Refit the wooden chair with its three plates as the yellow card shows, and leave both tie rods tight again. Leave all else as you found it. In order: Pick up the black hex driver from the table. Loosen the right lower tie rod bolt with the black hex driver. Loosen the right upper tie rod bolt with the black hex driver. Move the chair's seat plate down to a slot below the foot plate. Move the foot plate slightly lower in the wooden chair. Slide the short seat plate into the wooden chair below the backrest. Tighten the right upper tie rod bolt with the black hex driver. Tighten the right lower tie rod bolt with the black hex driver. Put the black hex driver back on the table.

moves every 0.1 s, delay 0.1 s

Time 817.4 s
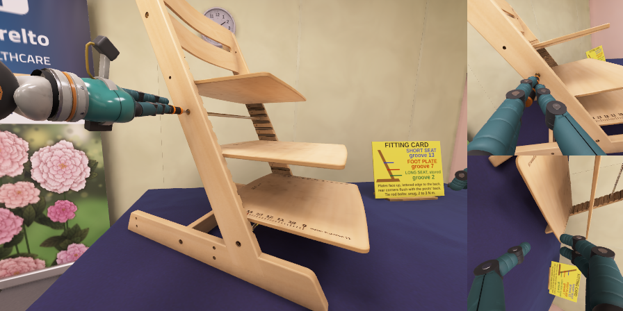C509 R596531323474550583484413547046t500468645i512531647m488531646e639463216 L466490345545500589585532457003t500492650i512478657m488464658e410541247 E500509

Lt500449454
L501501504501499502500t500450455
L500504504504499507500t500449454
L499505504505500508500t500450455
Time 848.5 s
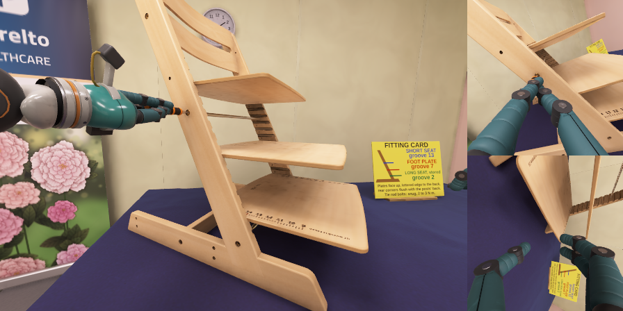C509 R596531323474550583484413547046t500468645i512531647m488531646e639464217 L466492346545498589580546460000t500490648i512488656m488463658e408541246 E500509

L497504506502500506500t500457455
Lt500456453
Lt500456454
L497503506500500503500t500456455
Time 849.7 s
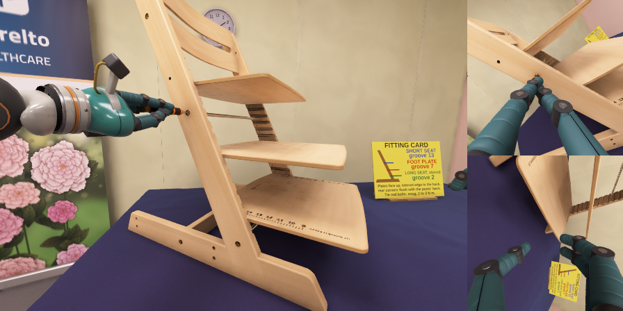C509 R596531323474550583484413547046t500468645i512531647m488531646e639464217 L466493346547497588570563465000t500490648i512489656m488464658e402538246 E500509

L496505508506499515500t500460463
L496505507505499512500t500461464m500563480
L497504507m500563481
Lt500462465i500511497m500563480
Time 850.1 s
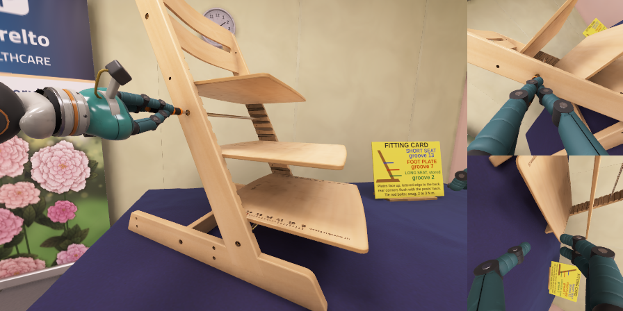C509 R596531323474550583484413547046t500468645i512531647m488531646e639464217 L466493347547497588562572469000t500491648i512489656m488464658e399536245 E500509

Lt500462466m500562481
L498502507501499504500i500511497m500563480
L497503507504499509500i500511497m500562481e491491503
L497503507506499513500
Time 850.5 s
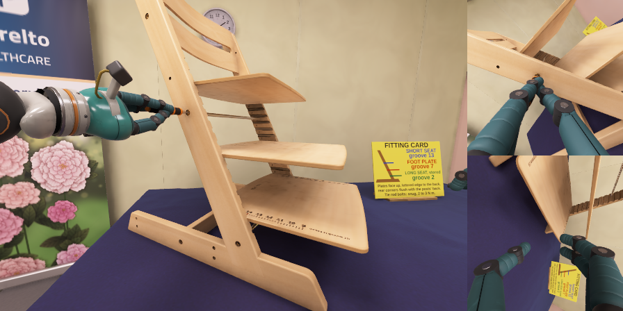C509 R596531323474550583484413547046t500468645i512531647m488531646e639464217 L466494347547497588560574470000t500492648i512489656m488465658e399535246 E500509

L497503507505500510500i500512497
L498502507503500506500
hold
Li500513496
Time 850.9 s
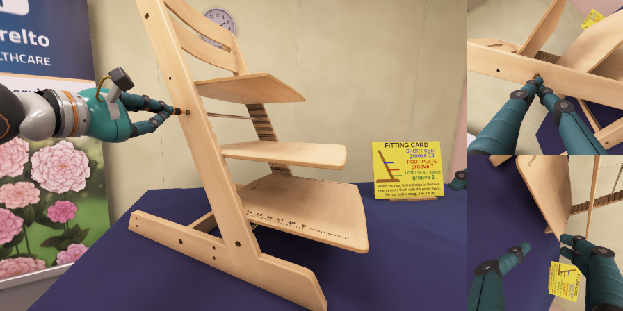C509 R596531323474550583484413547046t500468645i512531647m488531646e639464217 L465494347547498588553581474000t500492649i512489656m488466658e396533246 E500509

L498501506502500503500
L498502507505500508500t500462466i500514496
L497502507507500513500
L497502507506500511500
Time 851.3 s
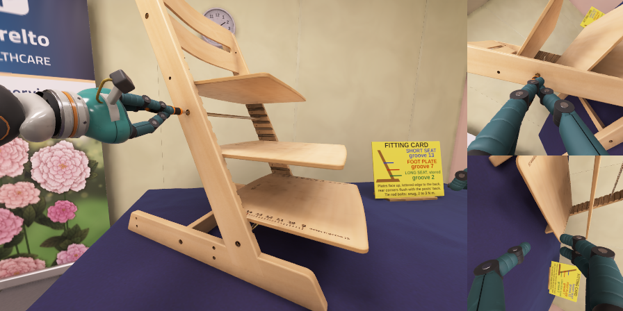C509 R596531323474550583484413547046t500468645i512531647m488531646e639464217 L465494347546497589549584477000t500492648i512490655m488466658e395533246 E500509

Lt500462467
hold
hold
L498500506504501508500i500510497
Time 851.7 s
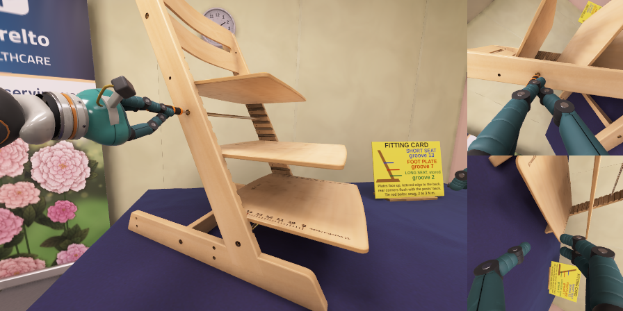C509 R596531323474550583484413547046t500468645i512531647m488531646e639464217 L464495347546497589544587480000t500491648i512493655m488467658e394531245 E500509

L498499506507501513500
L499499506505501510500i500509497
Lm500560480
hold
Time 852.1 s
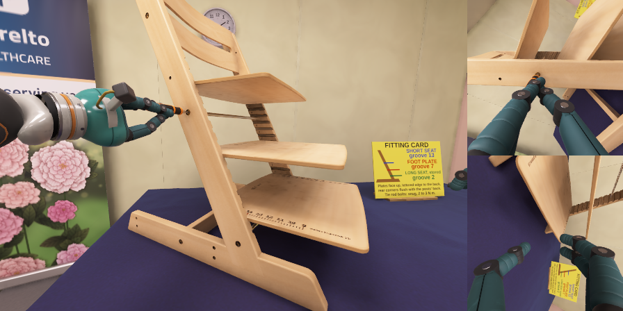C509 R596531323474550583484413547046t500468645i512531647m488531646e639464217 L464495348547497588535592484000t500491648i512492655m488467658e391529246 E500509

hold
L499499506505501509500i500508498
L499499506508501514500
L499499506506501512500i500508498
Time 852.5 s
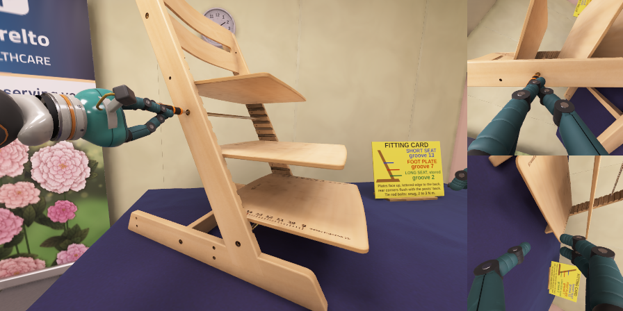C509 R596531323474550583484413547046t500468645i512531647m488531646e639464217 L464495348547497588530594487000t500492648i512492655m488468658e391528246 E500509

L500499506504501507500i500508498
Li500507498
hold
L500498505503502506500i500508497
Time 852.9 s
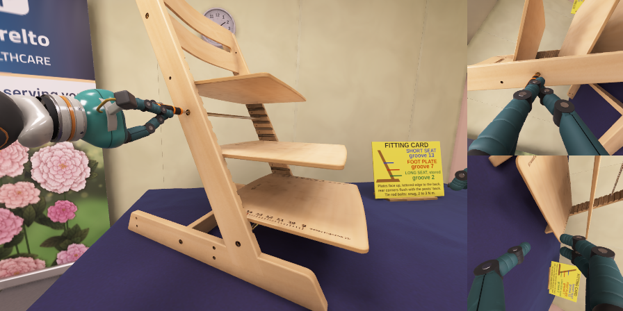C509 R596531323474550583484413547046t500468645i512531647m488531646e639464217 L463495348547497588526596490000t500492648i512492656m488468658e390527246 E500509

L499499506506502511500i500506498
L499499506509501516500i500506498
L499499506507501514500i500506498
hold
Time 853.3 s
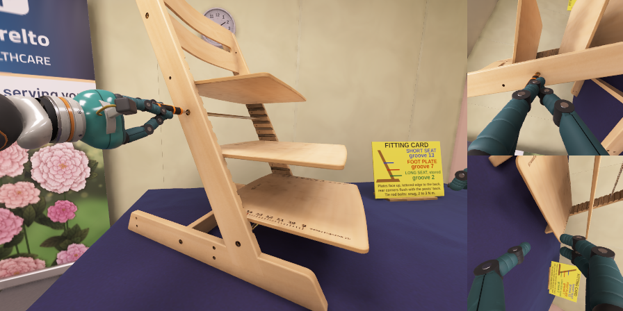C509 R596531323474550583484413547046t500468645i512531647m488531646e639464216 L463495348547496588516599495000t500491648i512492655m488468658e388526246 E500509

L500498505503502506500
hold
Li500505498
L501498505503501506500
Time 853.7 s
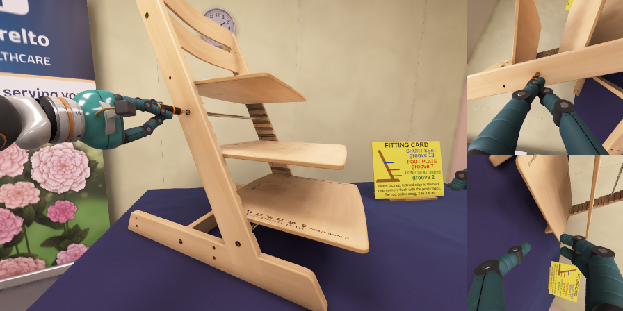C509 R596531323474550583484413547046t500468645i512531647m488531646e639464216 L463496348547496588515599496000t500491648i512492655m488468658e388525245 E500509

L500498506506502512500
L499498506509502517500
L499498506507502515500i500504498
hold
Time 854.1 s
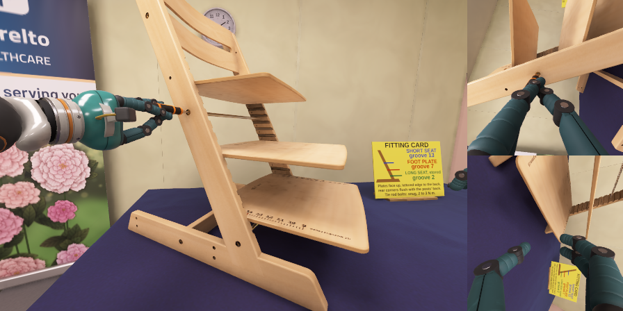C509 R596531323474550583484413547046t500468645i512531647m488531646e639464216 L462496349547496588505600502000t500491648i512492655m488467658e386523246 E500509

Li500504499
Li500503499
L501498505503502507500
L500498505506502513500i500503499
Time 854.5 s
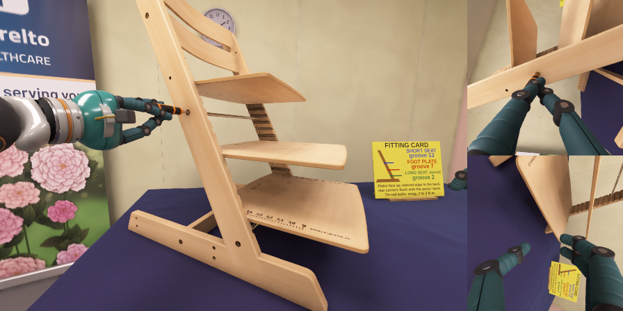C509 R596531323474550583484413547046t500468645i512531647m488531646e639464216 L462496349547496588503600503000t500491648i512493655m488468658e386523246 E500509

L499498506509502518500i500502499
L500497506507502515500
hold
L501498505i500502500
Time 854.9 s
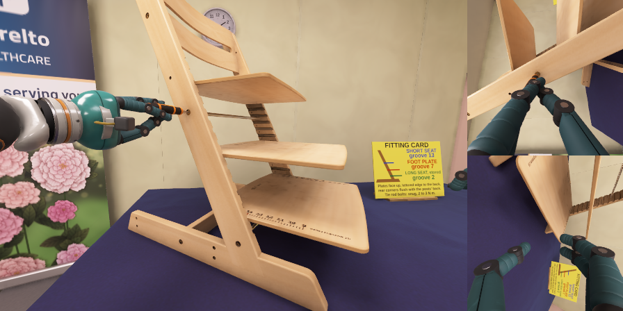C509 R596531323474550583484413547046t500468645i512531647m488531646e639464217 L461496349548496588492599509000t500491648i512492655m488467658e384520246 E500509

Li500501500
L501497505503502508500
L500497505507502513500i500501500
L499497506509502518500
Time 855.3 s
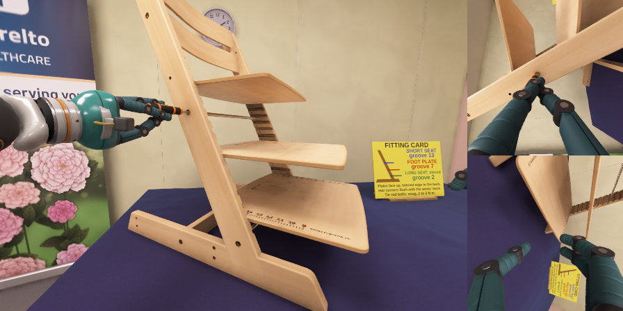C509 R596531323474550583484413547046t500468645i512531647m488531646e639464217 L461496349548496588490599510000t500491648i512492656m488468658e384520246 E500509

L499497506507502515500i500499500
L500497505505502510500i500504498
hold
Lt500463468i500500499
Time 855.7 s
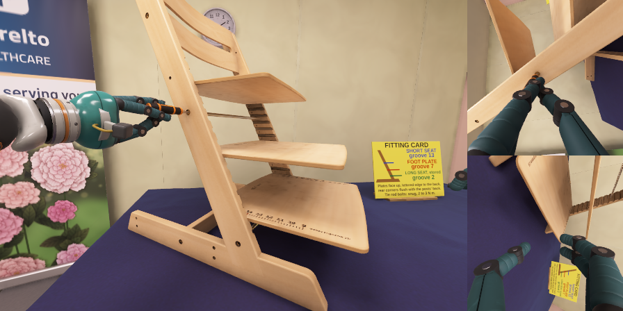C509 R596531323474550583484413547046t500468645i512531647m488531646e639464216 L461496349548496588480597516000t500491648i512492655m488467658e382517246 E500509

L501497505503502508500i500499500
L500497505506502514500
L499496506508502519500
L500496506506502516500i500498500
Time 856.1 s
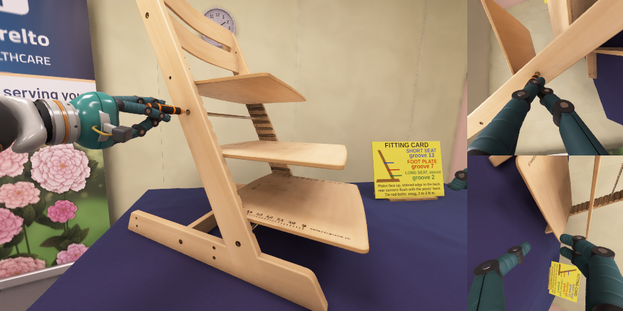C509 R596531323474550583484413547046t500468645i512531647m488531646e639464216 L460496350548495587474594520000t500491648i512492655m488467658e382517246 E500509

L501497505
hold
hold
L500497505506502514500
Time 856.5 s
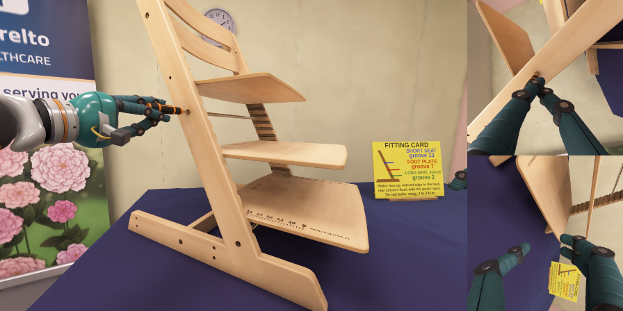C509 R596531323474550583484413547046t500468645i512531647m488531646e639464216 L460496350549496587469592522000t500491648i512492655m488467658e381515246 E500509

L499496506509502520500i500497500
L500496505507502517500
L501497505504502512500
hold
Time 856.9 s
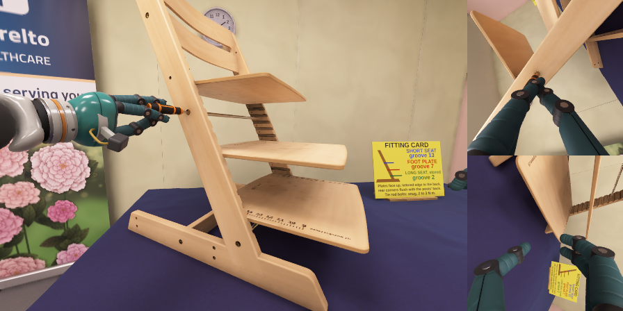C509 R596531323474550583484413547046t500468645i512531647m488531646e639464216 L459495350549495587459587528000t500491648i512492655m488467658e380513246 E500509

Li500496501
L501497504502502509500
L500496505506502515500
L500495506509502520500i500495501
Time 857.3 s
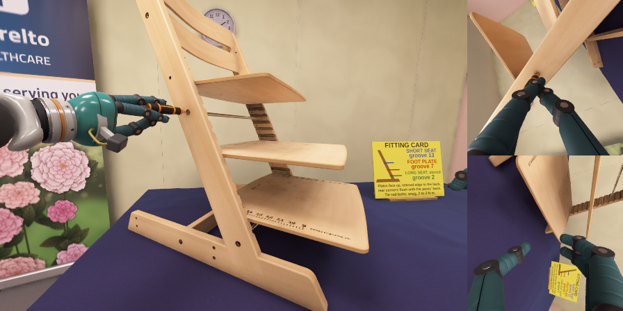C509 R596531323474550583484413547046t500468645i512531647m488531646e639464216 L459495350550496587457585529000t500491648i512492655m488467658e379512246 E500509

L500495505507502517500t500463469
L501496505
Li500494501
hold
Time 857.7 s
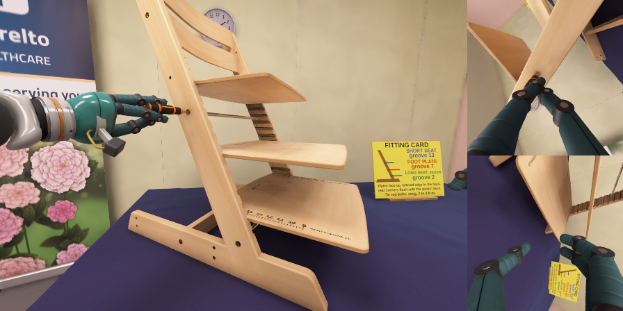C509 R596531323474550583484413547046t500468645i512531647m488531646e639464216 L459495350550495586449579534000t500491648i512493655m488467658e378510247 E500509

L501496505503502510500
L501495505506502516500i500493501
L500494505508502520500
L500495505507502517500t500464469
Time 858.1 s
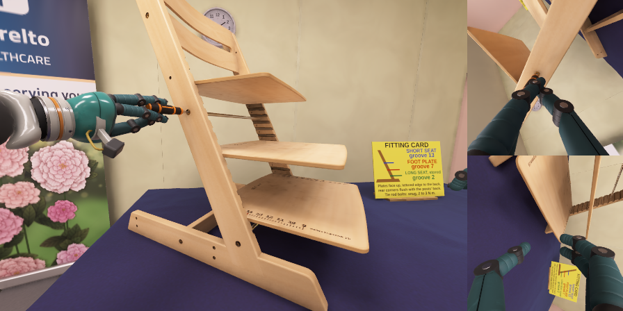C509 R596531323474550583484413547046t500468645i512531647m488531646e639464216 L458495351550496586443574537000t500491648i512493655m488467658e378509247 E500509

hold
Li500492502
hold
hold
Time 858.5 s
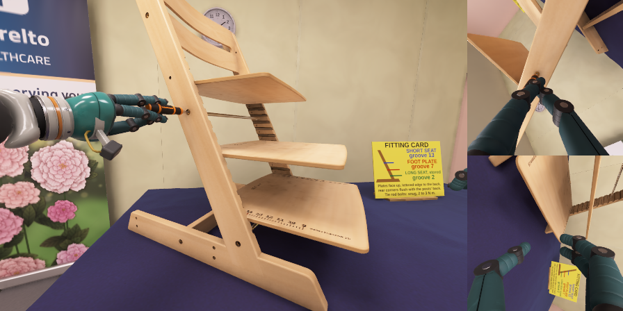C509 R596531323474550583484413547046t500468645i512531647m488531646e639464216 L458495351551496586440570539000t500491648i512492655m488467658e377507247 E500509

L503498504498502503500i500491501
L503500503494501495500t500465470i500491501
L503500503495501495500i500490501m500561480
Li500490502
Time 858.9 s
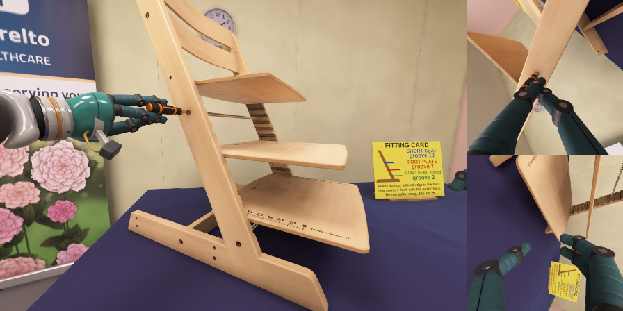C509 R596531323474550583484413547046t500468645i512531647m488531646e639464216 L458495351551495586443572538000t500488647i512493655m488466657e377507247 E500509

L503498503497500501500i500489502
Li500488502
Li500488501
Li500490501
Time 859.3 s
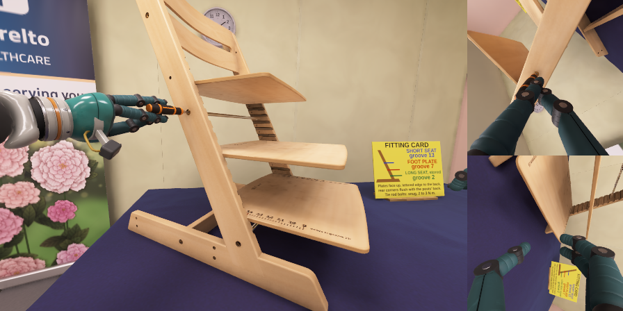C509 R596531323474550583484413547046t500468645i512531647m488531646e639464216 L458495351552496585443573538000t500488647i512490656m488467658e377507247 E500509

L503500502t500467471i500487501
L502502502499500501500i500488501
L502503503i500485501
hold
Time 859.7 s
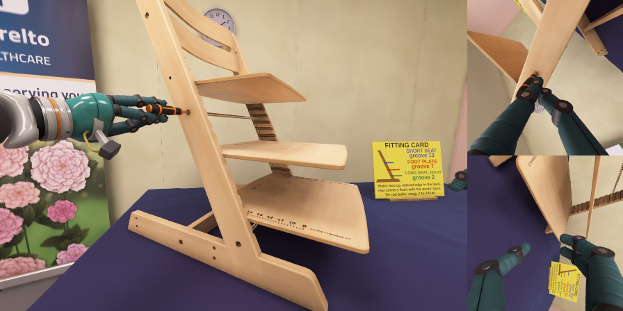C509 R596531323474550583484413547046t500468645i512531647m488531646e639464216 L458495351552496585442572539000t500488646i512489656m488468658e377507247 E500509

Li500482501
Li500483501
Lt500475481i500486502m500539493
Lt500494494i500478501m500480498
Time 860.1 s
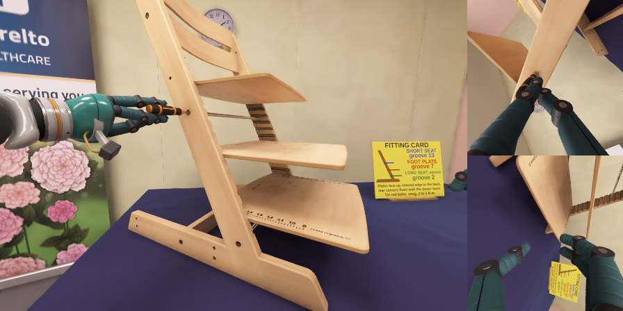C509 R596531323474550583484413547046t500468645i512531647m488531646e639464217 L458495351552496585442572539000t500487646i512488656m488467658e377507247 E500509

Lt500516501m500474496
Lt500516502i500473501
Li500487501m500490497
L507495499i500488500m500490497
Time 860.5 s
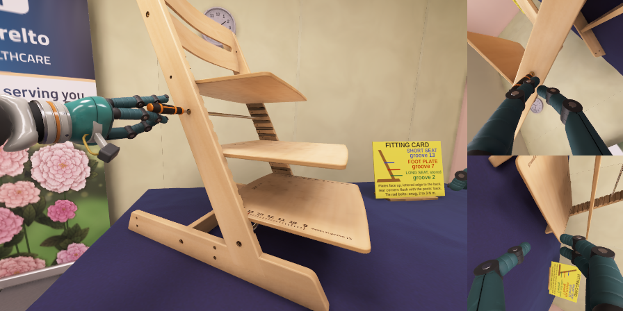C509 R596531323474550583484413547046t500468645i512531647m488531646e639463216 L457497352552497586442573537018t500498647i512482657m488445655e377507246 E500509

Lt500502501m500490497
Lt500501500i500486501
Lt500501499i500489500m500493498
Lm500493498
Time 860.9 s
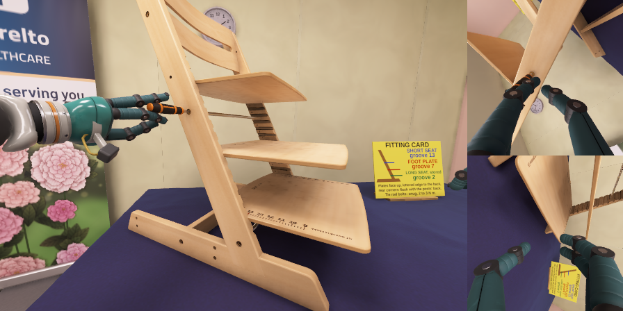C509 R596531323474550583484413547046t500468645i512531647m488531646e639463216 L457497352552497585442573537023t500502648i512484656m488440654e377507246 E500509

Lm500494498
Li500489499
Lt500500501i500489499
Li500489499
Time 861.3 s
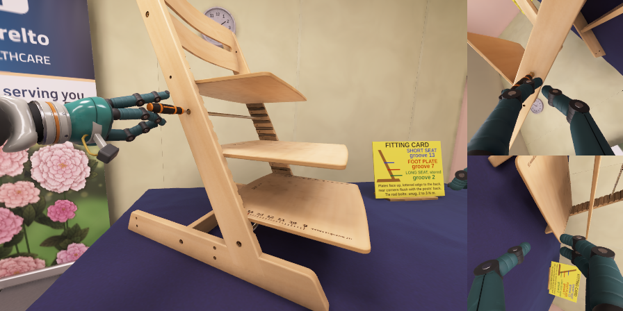C509 R596531323474550583484413547046t500468645i512531647m488531646e639463216 L457497352552497585442572538024t500503647i512489653m488436652e377507246 E500509

L510496498i500489499
L512498496i500489499
Li500486500m500497499
L503499499i500481502m500496498
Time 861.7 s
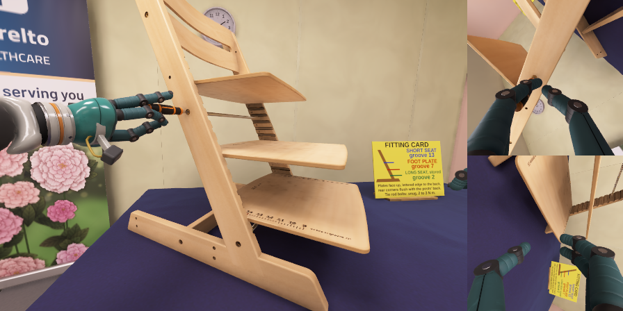C509 R596531323474550583484413547046t500468645i512531647m488531646e639463216 L459497351552497585442572538025t500503648i512486650m488435652e377508246 E500509

Li500475503
Li500481500
Li500487497
Li500490496m500495498
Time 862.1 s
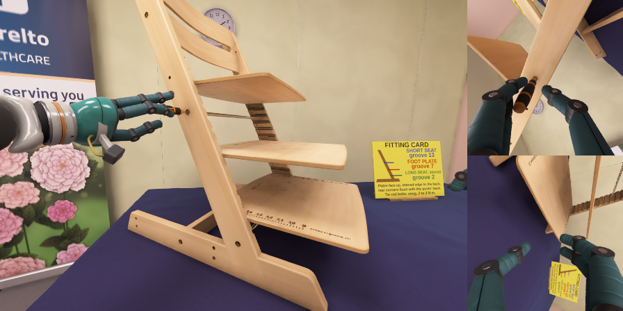C509 R596531323474550583484413547046t500468645i512531647m488531646e639464216 L459497351552498585442573537037t500503648i512462652m488436652e378508247 E500509

Li500491496
hold
Lt500503496i500493498m500490496
Lm500490496
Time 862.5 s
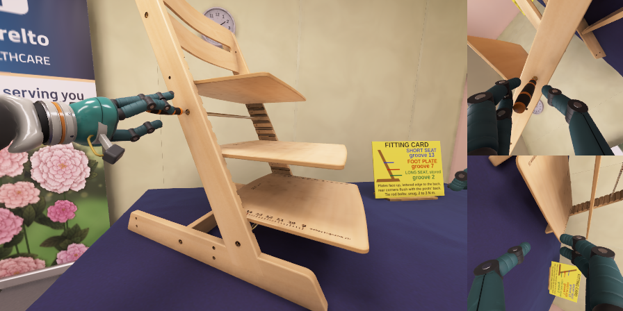C509 R596531323474550583484413547046t500468645i512531647m488531646e639464216 L459497351552498585442573537041t500503648i512453648m488436652e378508247 E500509

Lm500490496
Lm500490495
Lm500490495
Lm500490495
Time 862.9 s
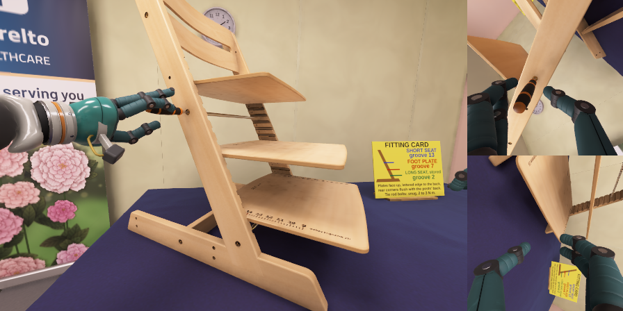C509 R596531323474550583484413547046t500468645i512531647m488531646e639464216 L459497351552498585442573537050t500506644i512449647m488428649e378508247 E500509

Lm500490495
Lm500490495
Lm500491495
Lm500495497
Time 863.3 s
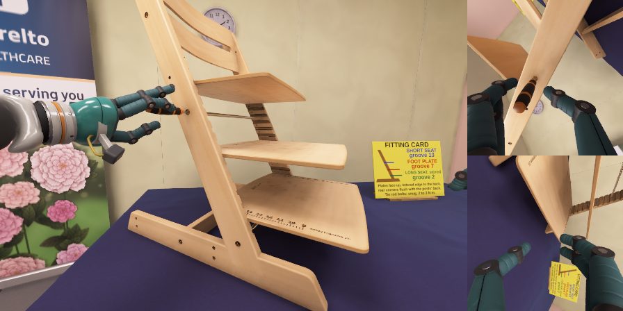C509 R596531323474550583484413547046t500468645i512531647m488531646e639464216 L459497351552498585442573537054t500506644i512449647m488420645e378508247 E500509

hold
Lm500498498
Lm500496498
L499498500
L497493499501499500500m500495497
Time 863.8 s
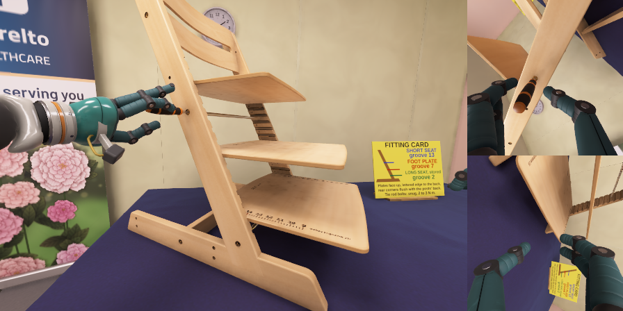C509 R596531323474550583484413547046t500468645i512531647m488531646e639464216 L459497351552498585442573537055t500506644i512449647m488419645e378508247 E500509

L496490499501498499500m500498498
L497494500
L499498500m500497498
hold
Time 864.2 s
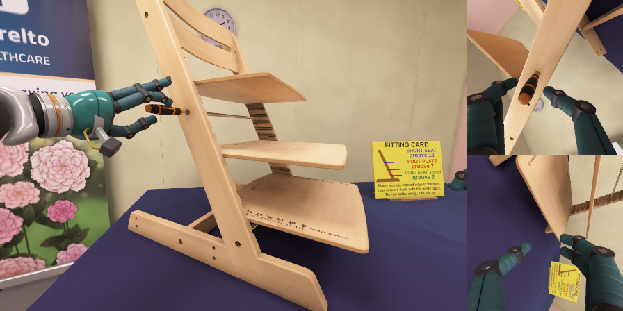C509 R596531323474550583484413547046t500468645i512531647m488531646e639464216 L458494351550497586442573537054t500506644i512449647m488420645e377507247 E500509

hold
Lt500486500i500516507m500525510
Lt500468494i500541509m500572511
Lt500456486m500565510
Li500530502m500544503
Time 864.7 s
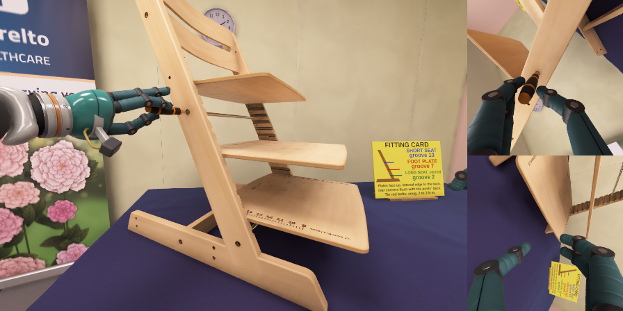C509 R596531323474550583484413547046t500468645i512531647m488531646e639464216 L458494351550497586442573537014t500491645i512462656m488457657e377507246 E500509

Lt500469482i500531498m500521498
Lt500466477i500533498m500518498
Lt500466476i500541496m500515497
Lt500465474i500543496m500510498
Lt500462470i500546496m500508498
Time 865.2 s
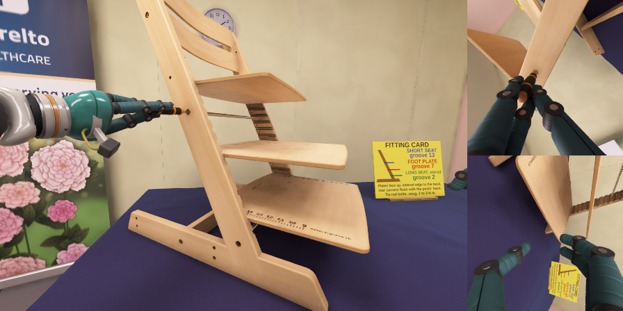C509 R596531323474550583484413547046t500468645i512531647m488531646e639464216 L457495351549497587441573535000t500486647i512457657m488482657e377507246 E500509

L503498501t500461468i500550494m500507499
L502499500t500459465i500553493
L500500500t500460465i500561489
L500500499t500459464i500564487
L499500498i500567485m500506499
L498500497t500457461i500568483
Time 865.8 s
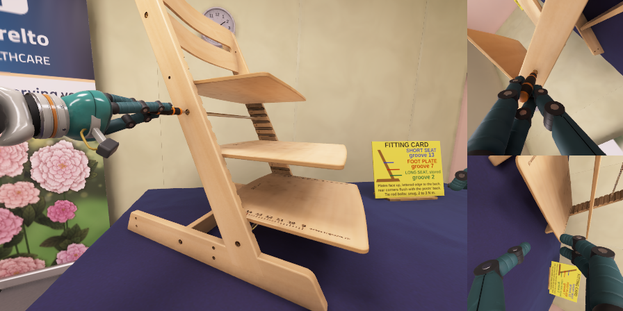C509 R596531323474550583484413547046t500468645i512531647m488531646e639464216 L456495350549498587441573535000t500487648i512458657m488482657e376507246 E500509

L499499496t500457461i500568482
Lt500456458
Lt500457459i500569481
Lt500456456i500570480
